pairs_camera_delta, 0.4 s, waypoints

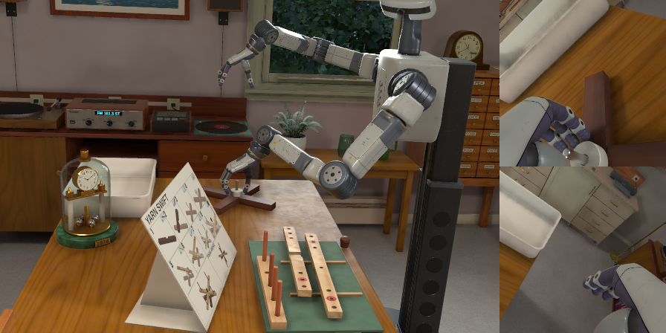R -51 -314 2243, -5 95 30, -100 -6 2, 96, tips 15 -12 123, 21 106 124, 4 106 125, -13 107 122, -28 104 102. L -46 79 2062, -4 95 30, 100 5 -2, 44, tips 15 -17 125, 21 -76 126, 4 -76 125, -13 -77 122, -28 -79 109. Base. Camera 747, 5 -95 -30

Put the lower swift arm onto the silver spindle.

R: position x=+0 y=+0 z=+0 | L: position x=+14 y=-54 z=-36 grip=-2 thumb thumb_x=+0 thumb_y=-1 thumb_z=+0 index index_x=+0 index_y=+1 index_z=+0 middle middle_x=+0 middle_y=+1 middle_z=+0 ring ring_x=+0 ring_y=+0 ring_z=+0 little little_x=+0 little_y=+2 little_z=+0 | base forward=+0 left=+0 turn_left=+0.0
